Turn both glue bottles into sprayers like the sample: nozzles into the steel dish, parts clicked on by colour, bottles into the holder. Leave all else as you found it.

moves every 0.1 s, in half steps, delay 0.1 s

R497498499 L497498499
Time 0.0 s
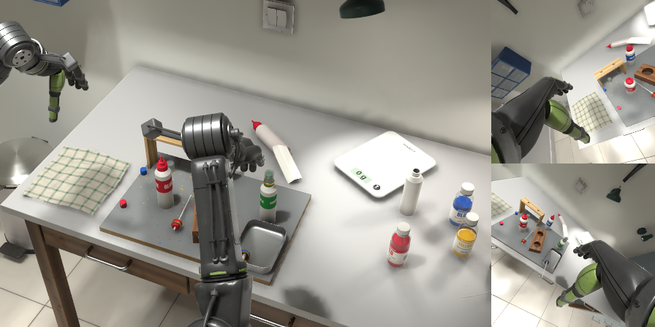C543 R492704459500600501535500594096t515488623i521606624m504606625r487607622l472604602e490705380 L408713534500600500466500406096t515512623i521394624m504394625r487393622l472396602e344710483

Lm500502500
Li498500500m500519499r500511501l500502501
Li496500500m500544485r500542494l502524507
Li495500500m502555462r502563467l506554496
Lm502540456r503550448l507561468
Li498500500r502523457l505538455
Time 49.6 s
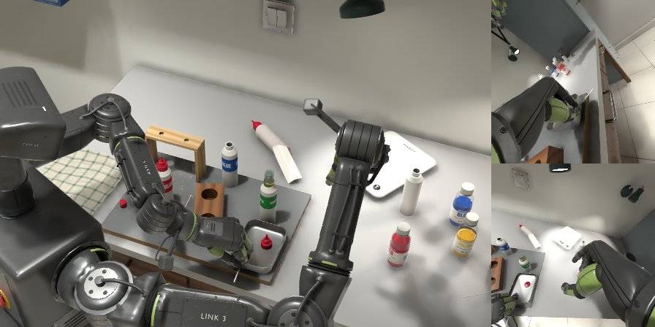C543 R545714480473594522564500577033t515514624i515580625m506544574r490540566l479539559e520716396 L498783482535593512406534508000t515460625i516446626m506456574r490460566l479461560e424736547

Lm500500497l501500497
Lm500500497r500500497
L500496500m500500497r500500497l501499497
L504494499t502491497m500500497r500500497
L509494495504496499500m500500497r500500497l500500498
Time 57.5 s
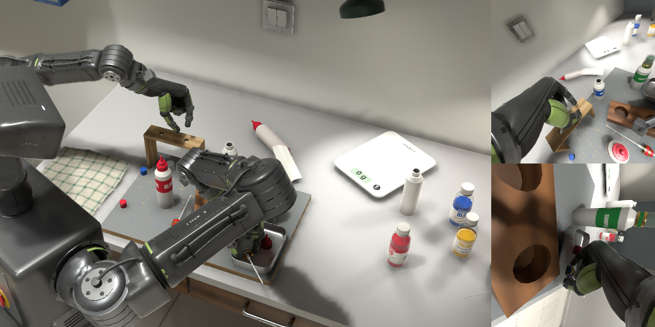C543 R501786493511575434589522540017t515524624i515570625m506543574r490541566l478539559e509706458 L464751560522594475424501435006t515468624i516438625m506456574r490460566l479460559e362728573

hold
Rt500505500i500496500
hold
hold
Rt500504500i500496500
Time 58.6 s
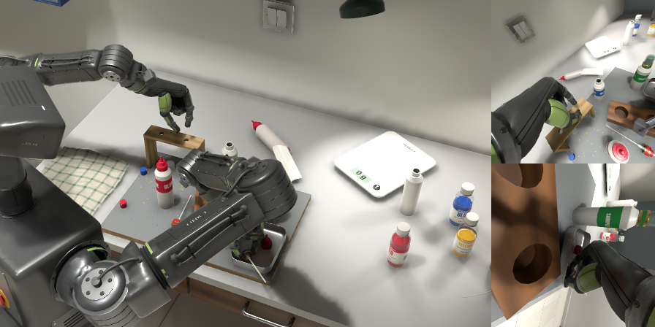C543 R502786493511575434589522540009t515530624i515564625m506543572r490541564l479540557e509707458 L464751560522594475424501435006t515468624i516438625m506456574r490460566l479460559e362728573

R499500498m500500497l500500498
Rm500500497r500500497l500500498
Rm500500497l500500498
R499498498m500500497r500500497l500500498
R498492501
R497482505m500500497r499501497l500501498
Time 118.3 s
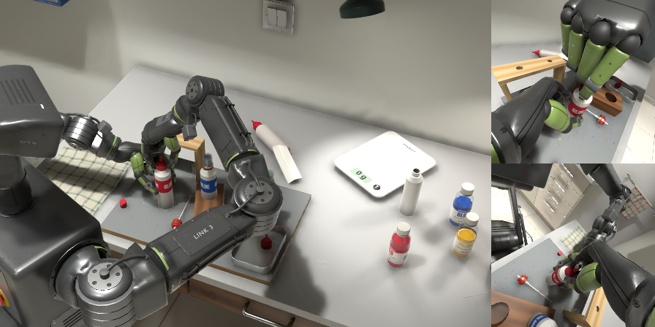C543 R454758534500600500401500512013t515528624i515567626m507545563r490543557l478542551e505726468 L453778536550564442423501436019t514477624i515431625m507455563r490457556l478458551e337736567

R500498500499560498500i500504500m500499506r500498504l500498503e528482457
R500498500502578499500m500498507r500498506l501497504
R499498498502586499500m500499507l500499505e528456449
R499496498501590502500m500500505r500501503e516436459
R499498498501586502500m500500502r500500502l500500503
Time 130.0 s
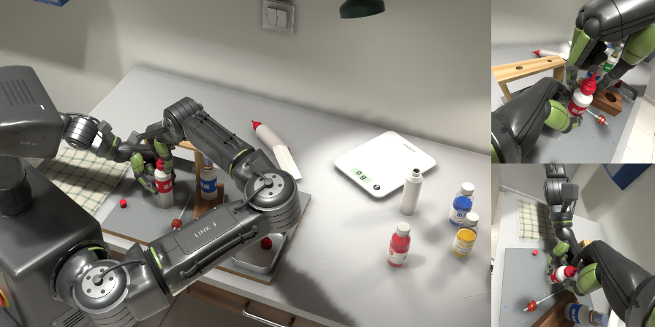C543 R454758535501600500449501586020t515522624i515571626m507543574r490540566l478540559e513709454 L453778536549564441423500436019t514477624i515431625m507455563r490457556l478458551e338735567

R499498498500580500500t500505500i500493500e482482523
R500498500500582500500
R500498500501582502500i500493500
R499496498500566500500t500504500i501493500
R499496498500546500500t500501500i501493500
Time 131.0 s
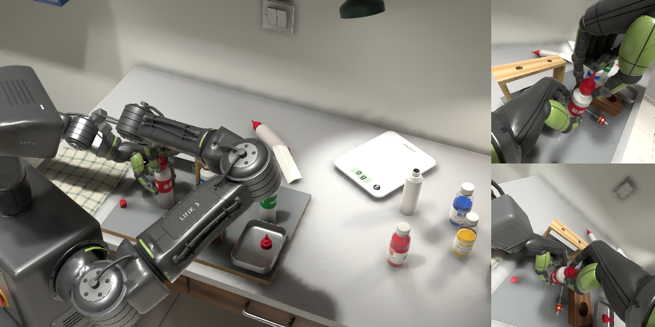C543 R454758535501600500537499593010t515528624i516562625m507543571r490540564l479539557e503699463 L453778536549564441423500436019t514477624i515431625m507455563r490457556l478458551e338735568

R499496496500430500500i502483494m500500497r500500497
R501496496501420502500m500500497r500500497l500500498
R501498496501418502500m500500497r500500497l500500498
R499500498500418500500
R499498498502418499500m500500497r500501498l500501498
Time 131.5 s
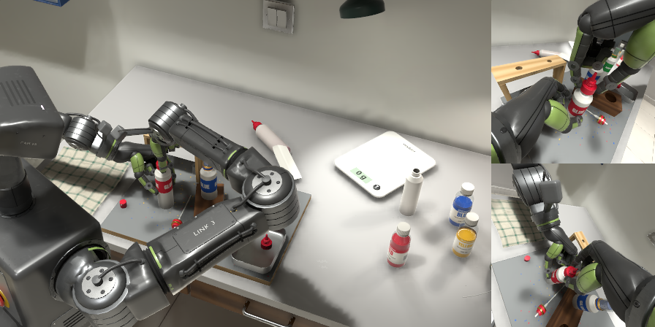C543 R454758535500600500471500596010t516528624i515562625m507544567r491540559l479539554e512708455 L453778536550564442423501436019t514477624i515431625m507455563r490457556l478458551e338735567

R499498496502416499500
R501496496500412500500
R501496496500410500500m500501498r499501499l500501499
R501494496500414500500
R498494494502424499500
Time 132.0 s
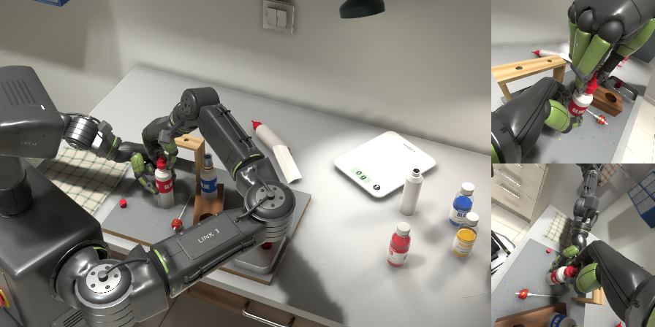C543 R454757534501600500411501545010t516528624i515562625m507544564r490541557l479541552e511722460 L453778536550564442423501436019t515477624i515431625m507455563r490457556l478458551e338735567

R499494496502444499500r500501499l500501499
R501494496500466500500
R501496496500484500500 Lt502481495
hold
hold
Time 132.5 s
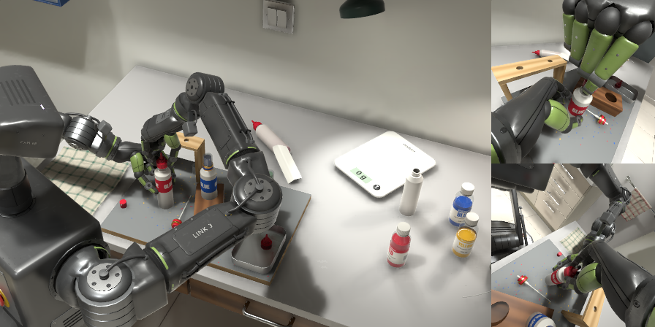C543 R454756534500600500400500509010t516528624i515562625m507545563r490542556l478542551e505725468 L453778536550564442423500436019t515477624i515431625m507455563r490457556l478458551e338735567

R499492498 Lt501487497i502512497
R501486497t501516496i502484495r500501499 L499498496t500497500i500503500
R506480492 Lt500502500i500499500
R513476481t501515496i502485495 Lt500504500i500497500
R530480461501502497500e526488462 L499500496t500506500i500494500m500500501r500500501l500501501
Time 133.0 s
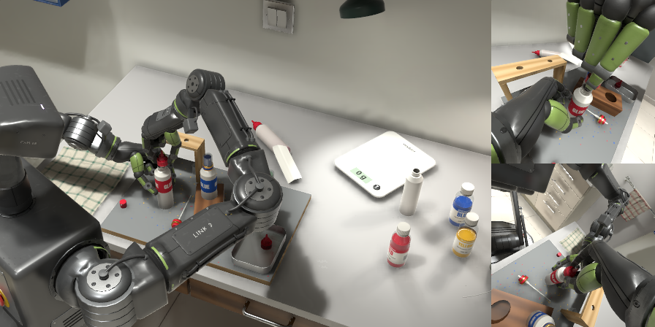C543 R454754534501600500400501509010t516528624i515562626m507545563r490543556l478542551e505724468 L453778536550564442423501436021t515478624i515429625m507455563r490457556l478458551e338735567

R548488445501504497500t501514496e538490442 Lt500508500i500491500m500501505r500501502l500502504
R562500432500506500500 L498496494t500505500i500493500m500502507r500502506l501503504
R571510427500506500500 L497494497i500497500m500501507r500501504l501501504
R576522428501506497500 L493490504m500500506
R574532430501504497500e533522418 L487482512r500500502l500500502
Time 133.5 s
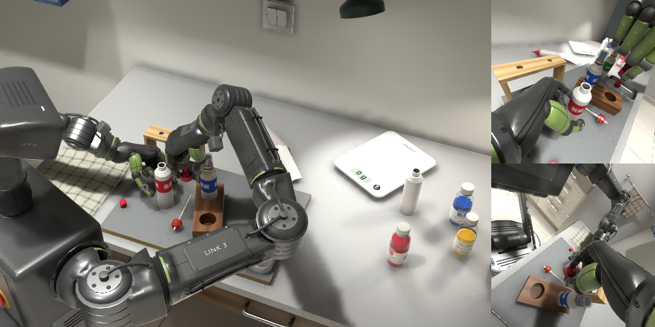C543 R469753519502600501401502513010t516528624i515562625m507545563r490543555l478542550e516724452 L452778536549564442423500436032t515486624i515420625m507457570r490459561l478461555e337736567

R574538435501504497500e526518416 L480470523
R574544437499506498500 L476464529m500500501r500500502l500500502
R573550439499506498500 L478470524r500500502
R572554444501506497500 L486480515r500500502l501500502
R572558448501506497500 L494490508r500500502
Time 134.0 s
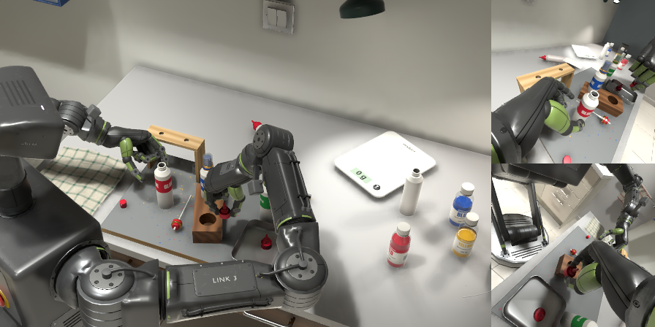C543 R492766501504600502402503519010t516528624i515562625m507545563r490543555l478542550e523731429 L446770542550564442424501436033t515486624i515420625m507457574r490459564l478460558e330730564

R566560452501504497500
R554558460501504497500e498516454 Lr500501501l500500501
R539554471e497514471
R520548485499502498500e498514486 L497498499
R506538494
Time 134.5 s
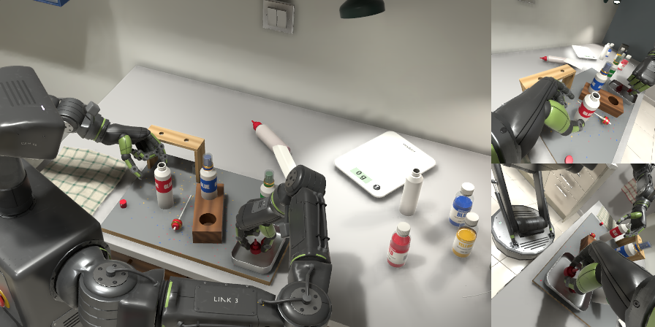C543 R507781492505600503403504522010t516528624i515562625m507545563r490543555l478542550e523737415 L446770543550564442423501436033t515486624i515420625m507457574r490460566l478461559e329729564

R501526497
R499514498
R497506499
Ri502486496
hold
hold
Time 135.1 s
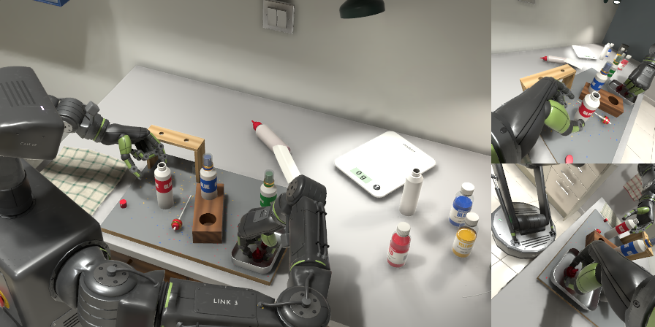C543 R508787491506600503403505523010t516528624i515562625m507545563r490543555l478542550e523739414 L446770543550564442423501436033t515486624i515420625m507457574r490460566l478461560e329729564

hold
hold
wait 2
R499504498t501507498i501493498 L498484501505500503500
Rt500499500i500499500 L500466500511500509500
R499506498t500498500i500502500 L500442500517500515500
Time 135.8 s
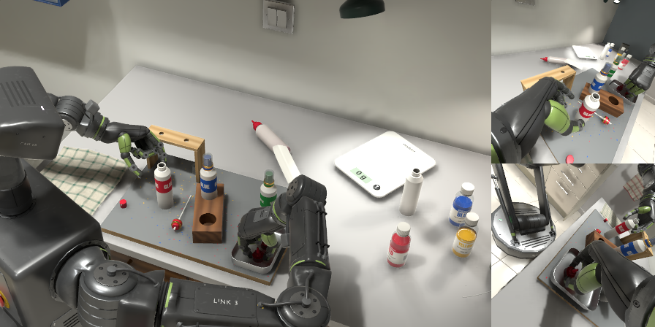C543 R508787491506600503403505523011t516527624i515562625m507545563r490543555l478542550e523739414 L446768543548567443424501436033t515486624i515420625m507457574r490460566l478461560e328729564

L500424500525500519500
R501506497t500499500i500504500 L495426510528500523500
Rt500496500i500510501m500500502r500499502l500499501 L488440523529498524500
R501500497t500495500i500511501m500498504l501497503 L480466538529500524500
R501490497t499497500i499512501m500499507r500499505l500499504 L475490548528500521500
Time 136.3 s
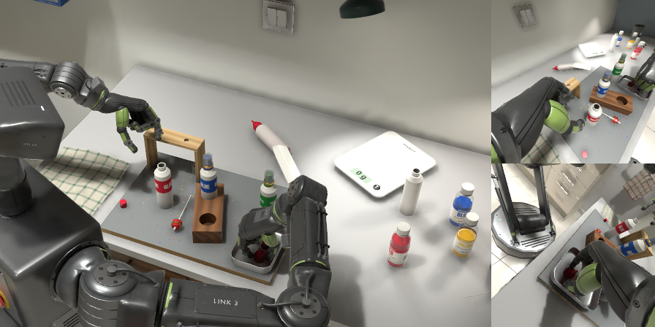C543 R508787491506600503403505523016t515523624i516564625m507544564r490542556l478541551e523739414 L443752548533586462424500435033t515486624i515420625m507457574r490460566l478461560e334721566

R501472497t500497500i499510500m499500506r500499504l500499503 L477502541522500516500
R500454500t500499500i500503500m499500506r500499507l500499505 L484500528514500510500
R490446503504500499500t500502500i500498500m500500504r500499505 L492498513506500506500
R478448509505498496500i500496500m500500503r500500504l501500504 L495498504503500501500
R455454516510498493500t500505499i500496499 L497498499
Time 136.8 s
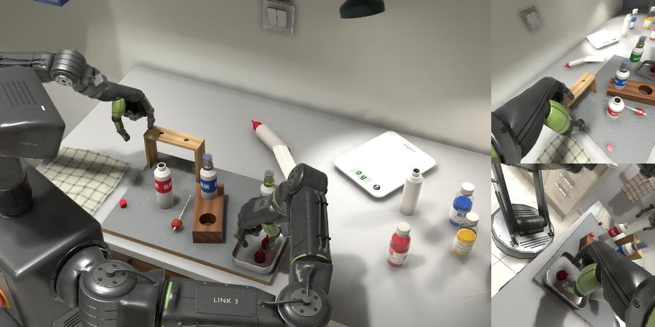C543 R507778491506600505403505523022t515521624i515574626m506543573r490540565l478539558e523737414 L438752556522594474424500435033t515486624i515420625m507457574r490460566l478461560e334719566

R431458526518498490500t499500500i500499500r500500501e502480499
R414460527523498486500t500505499i500495499
R404464528525496486500t501509498i501490498m500500497r500500497l500500498
R400474528525496486500t501513497i501486497
R399488526525498486500t500496501i500504501m500500501r500500501l500500501
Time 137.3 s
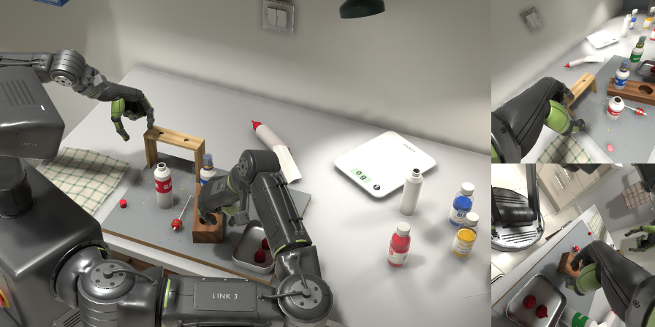C543 R486767499517596523403512521010t516529623i516565624m506543572r490541564l479539558e524732416 L438752556523594474424500435033t515486624i515420625m507457574r490460566l478461560e334719566

R402510527525498486500t499491502i499508502l500500502
R408532529525496488500
R427552529525496488500
R446562528524496488500
R465554522518498490500e492532528
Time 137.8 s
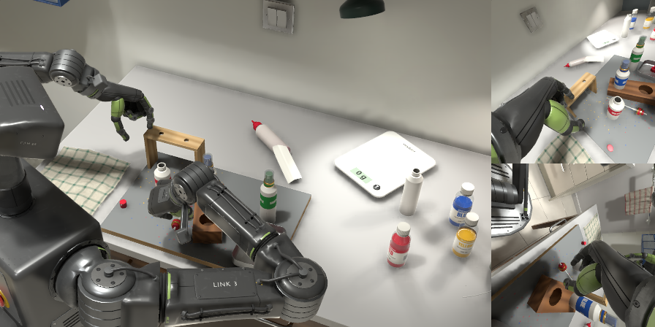C543 R464773507527586543405519523018t515523624i515570625m506543574r490540566l479539560e523736427 L438752556523594474424500435033t515486624i515420625m507457574r490460566l478461560e334719566

R481540512511498494500e495526512
R495520504
R500506500502500499500
hold
hold
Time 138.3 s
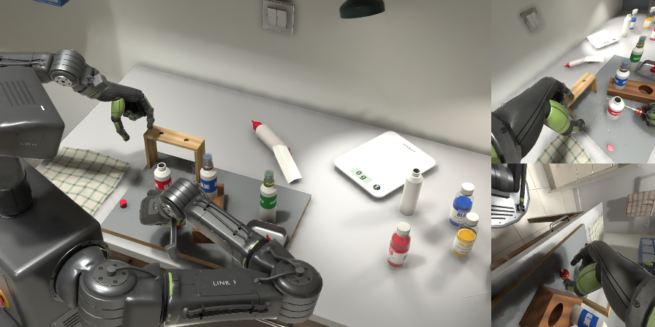C543 R459782511531580551405521523019t515523624i515570625m506543574r490540566l479539560e521742431 L438752556523594474424500435033t515486624i515420625m507457574r490460566l478461560e334719566

R502502499
R505506503
R508512506
R509516508
R507518508
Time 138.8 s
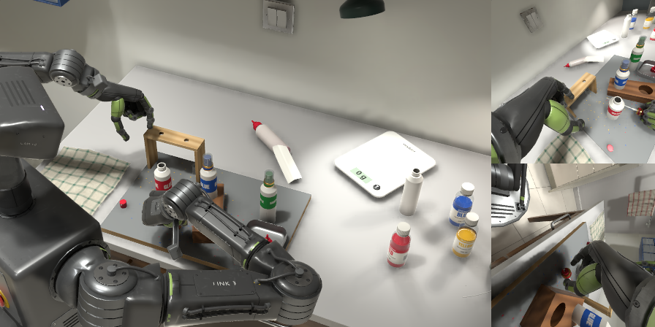C543 R461784512531580551405521523019t515523624i515570625m506543574r490540566l479539560e521743431 L438752556523594474424500435033t515486624i515420625m507457574r490460566l478461560e334719566

R507516508
R506512506
R503506503
hold
R502502499t501505500i500496500
hold
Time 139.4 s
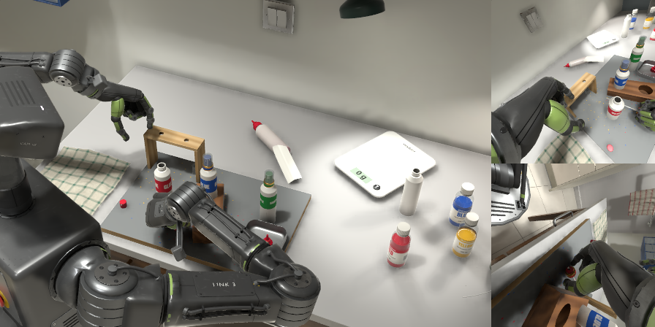C543 R462787514530580551405521523019t515523624i515570625m506543574r490540566l479539560e521745431 L438752556523594474424501435033t515486624i515420625m507457574r490460566l478461560e334719566

Rt500504500i500496500
Rt500503500i500495500
Rt500503500
Rt500503500i501494500
Rt500501500i501496500
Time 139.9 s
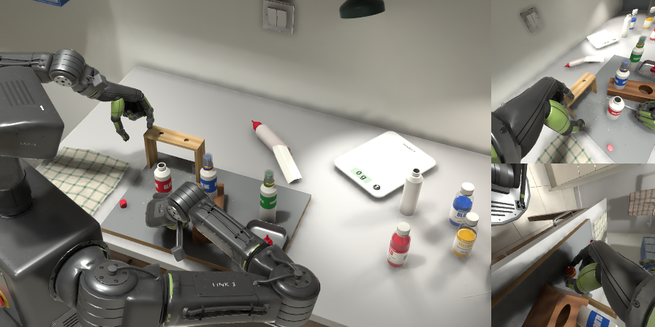C543 R462788514530580552405521523011t515528624i515567626m506543574r490540566l479539560e521745431 L438752556523594474424501435033t515486624i515420625m507457574r490460566l478461560e334719566

Rt500504499i501493498r500500499l500500499
Rt501509497i502488496m500500497r500500497l500500497
Rt501514496i502485495l501500497
R502500499m500500497r500500497
Rm500500497r500500497l501501498
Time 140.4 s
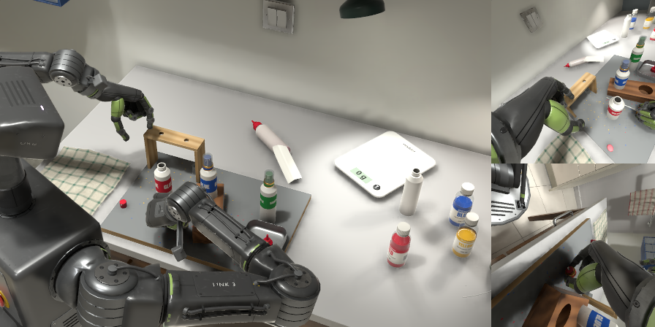C543 R462788514530580551405521523009t515530624i515564625m506543572r490540564l479539557e521745431 L438752556523594474424500435033t515486624i515420625m507457574r490460566l478461560e334719566

Rm500500497l501500498
Rm500500497r500500497l500500498
Rm500500497l500500498
R501498497m500500497r499500497l500500498
R498492494
R494482489t502511497i502489497m500500497r500501498l500501498
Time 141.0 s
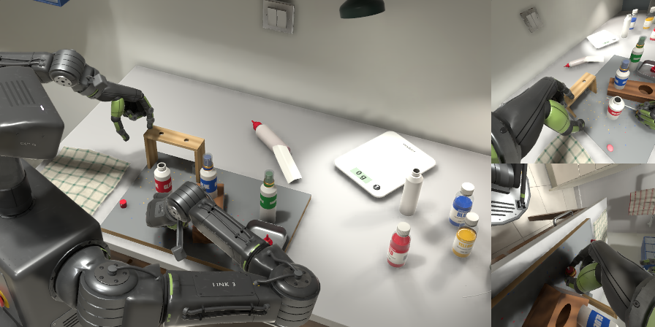C543 R462788514531580551405521523009t515530624i515564625m507544566r490540559l479540553e521745431 L438752556523594474424501435033t515486624i515420625m507457574r490460566l478461560e334719566

R488466483495502504500t501507498i501494498
R484450476488506508500t501505499i501495499m500501499
R481436473481508514500r499502500
R479426473474512519500m500501501l500500501
R479422473471514522500t501507498i501492498
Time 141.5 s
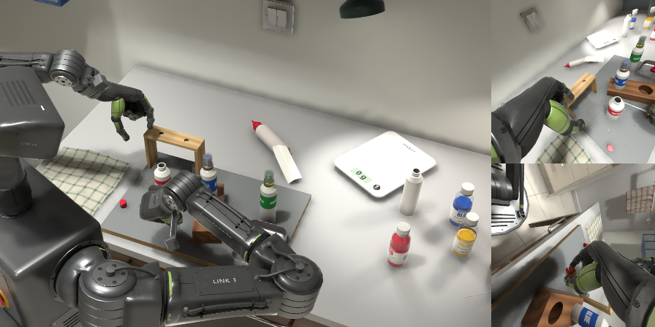C543 R459778509528586543405518525010t515529624i515565625m507544564r490542557l479541552e522739432 L438752556523594474424500435033t515486624i515420625m507457574r490460566l478461560e334719566

R479422473471514522500t501508498i501491498r500500499l500501500
R479422475469514522500t501510497i501490497m500500499r500500499l500501499e500450519
R480422477469514522500t501511497i502488496
R479420479469514522500t501512497i502487496r500501499
R480420483469512522500t501513496i502487496
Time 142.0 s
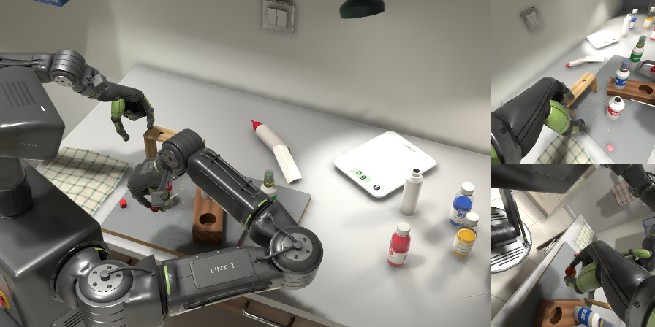C543 R452757501513598514406507534009t516530624i515564625m507545564r490543557l478542551e521726438 L438752556523594474424500435033t515486624i515420625m507457574r490460566l478461560e334720566

R482420489471512522500
R482420495471514522500
R483424507469514522500t501508498i501491498m500501499
R488428521469514522500t501507498i501493498e481466540
R496440541471514520500t501505499i501494499m500500501
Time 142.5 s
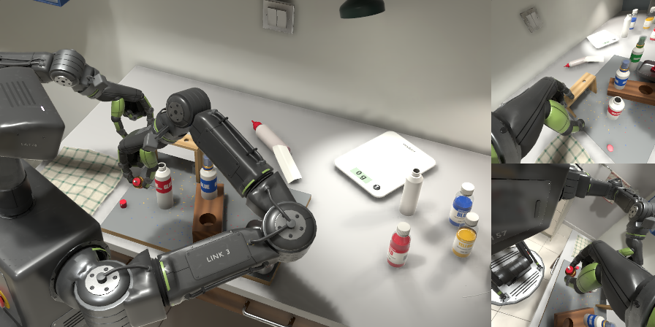C543 R446735498493599485411500545009t516530624i515564625m507545563r490543556l478542551e518718445 L438752556523594474424500435033t515486624i515420625m507457574r490460566l478461560e334720566

R506456559471514520500r500499501
R514476571469514522500l501499501
R522492577471514522500t500505499m500500501
R527506578471514522500t500507499i501493498
R530516576471514522500t500506499
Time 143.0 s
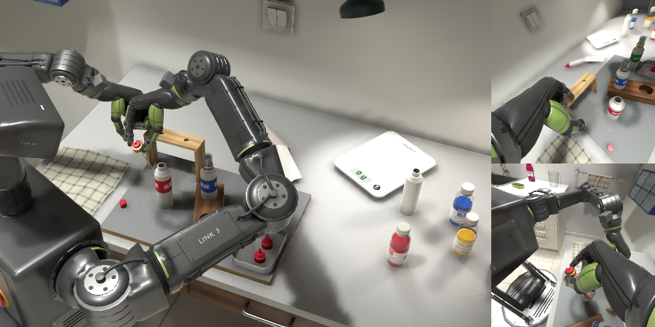C543 R447725514471586459418499557010t516529624i515564626m507545564r490542557l478541552e510715460 L438752556523594474424500435033t515486624i515420625m507457574r490460566l478461560e334719566

R532518574473514521500t501508498i501492498e462516552
R531520566474514519500t501507498i501494498
R525516547481510512500t501508498i501493498m500500499
R515510529488506508500t501509498i501491498r500501499l500501499
R508502512t501507498i501492498
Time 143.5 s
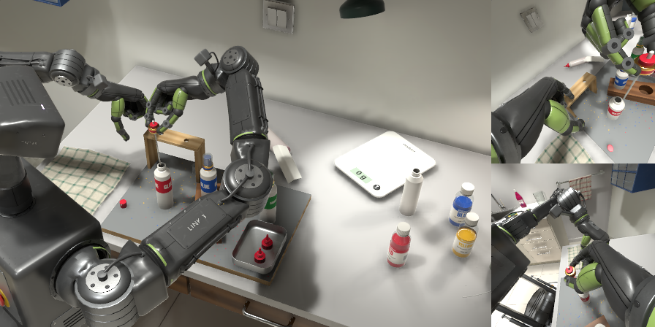C543 R454729533451567444425500566010t516530624i515564625m507545564r490542557l479541552e500720474 L438752556523594474424500435033t515486624i515420625m507457574r490460566l478461560e334719566

Rt500505499i500494499
Rm500500501l500500501
Rr500499501
Rt501507498i501492498
R499498498501500502500t501508498l501500500
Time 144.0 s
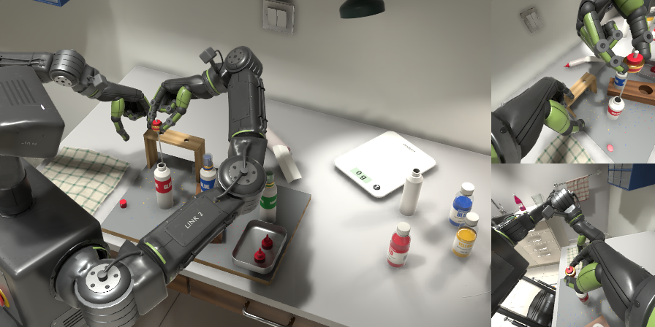C543 R455729535449565443426501567010t515529624i515565626m507545564r490543557l478542552e498720475 L438752556523594474424501435033t515486624i515420625m507457574r490460566l478461560e334719566

Rt501509498i501490497m500500499r500501499
R499500498501500504500l500500499
R501504497502500506500
R501510497502500506500
R499518498503500503500
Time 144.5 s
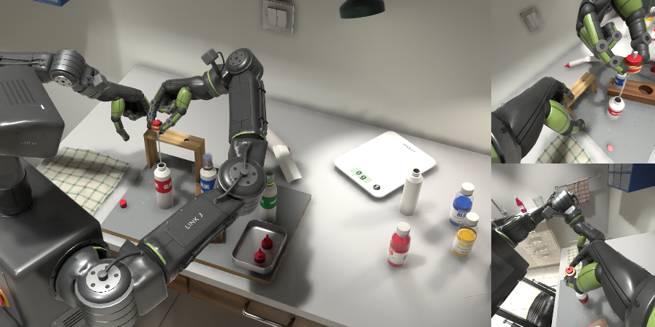C543 R455730535447564444426498567010t516529624i515564625m507545563r490543557l478542551e498722475 L438752556523594474424500435033t515486624i515420625m507457574r490460566l478461560e334719566

R499530498
R501542497
R501556497
R499564496e506530492
R499566496
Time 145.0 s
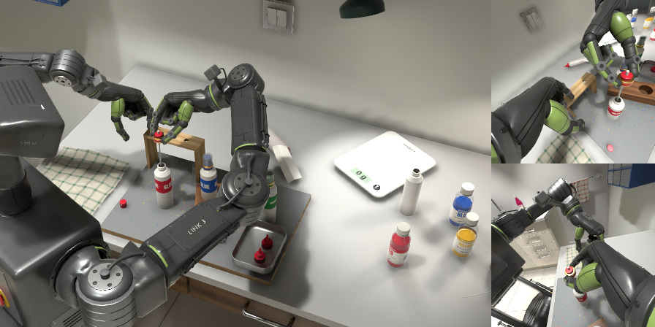C543 R455740535446564444426496567010t516529624i515564625m507545563r490543557l478542551e499728475 L438752556523594474424500435033t515486624i515420625m507457574r490460566l478461560e334719566

R501560497
R501546497
R499528496
R499512496
hold
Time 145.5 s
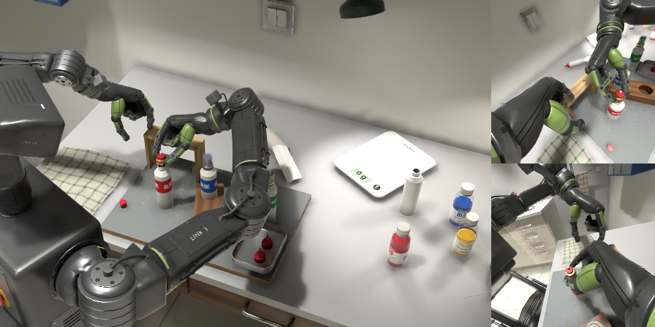C543 R455754535446564444426496567010t516529624i515564625m507545563r490543557l478542551e500736473 L438752556523594474424500435033t515486624i515420625m507457574r490460566l478461560e334719566

hold
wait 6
R499498496
R499504496
R499508496
R499514498
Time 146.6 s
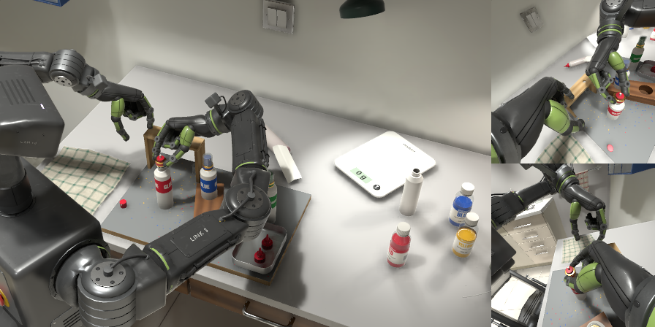C543 R455756535446564444426496567010t516529624i515564625m507545563r490543557l478542551e500736473 L438752556523594474424500435033t515486624i515420625m507457574r490460566l478461560e334719566

R499516498
R499514498
R499510496
hold
R501500497
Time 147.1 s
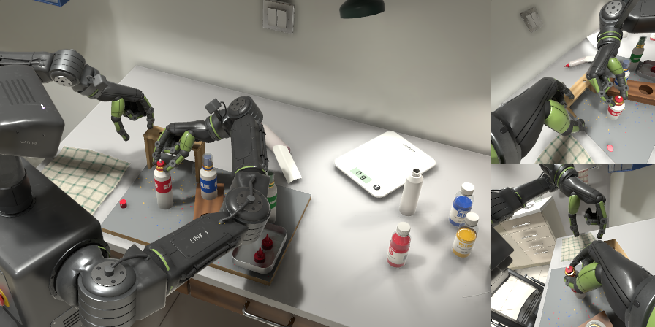C543 R454759535446564444426496567010t516529624i515564625m507545563r490543557l478542551e500738473 L438752556523594474424500435033t515486624i515420625m507457574r490460566l478461560e334719566

R501500497t500512497i502490497r500500499
Rt500514496i502488497
Rt500511497i501490497 Lt500495500i500505500
Rt500503499i500496499 L498506492498506501500
Rt500498500i500501500r500500501 L493518485497512499500t500495500i500505500
